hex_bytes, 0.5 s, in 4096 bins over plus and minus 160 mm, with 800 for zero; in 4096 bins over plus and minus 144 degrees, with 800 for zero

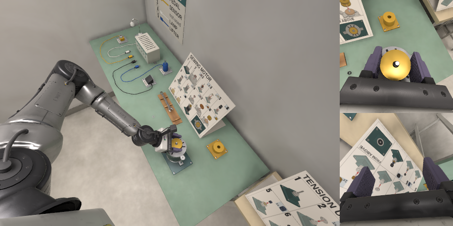R 479 623 -311, 12 98 13, -99 13 -2, 94. L 34 700 227, 82 58 0, 0 1 -100, 52. Base. Head 45 61. Camera 1731, 0 88 48, 100 0 0

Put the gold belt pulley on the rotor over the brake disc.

8008008008008008000008008008008008008004E7800800800800800
